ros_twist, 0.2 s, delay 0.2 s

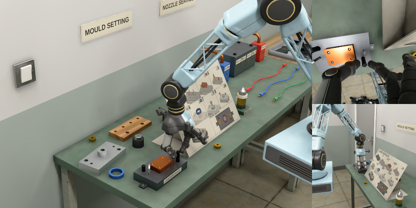R 450 373 82, 0 -10 -99, -2 -99 10, 20, tips 0 -22 175, 30 110 168, 0 21 177, -30 111 168. Base. Camera -574 1440 1023, 66 -61 -45, -67 -74 2

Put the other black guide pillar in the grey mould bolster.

twist: {linear: {x: 0.000, y: 0.001, z: 0.037}, angular: {x: 0.00, y: 0.00, z: 0.00}}
gripper: {position: 0.022}
thumb: {thumb_x: 0.000, thumb_y: -0.005, thumb_z: 0.004}
index: {index_x: 0.000, index_y: 0.000, index_z: 0.000}
middle: {middle_x: 0.000, middle_y: 0.000, middle_z: 0.000}
ring: {ring_x: 0.000, ring_y: 0.006, ring_z: 0.001}
cmd_vel: {linear: {x: 0.000, y: 0.000}, angular: {z: 0.00}}
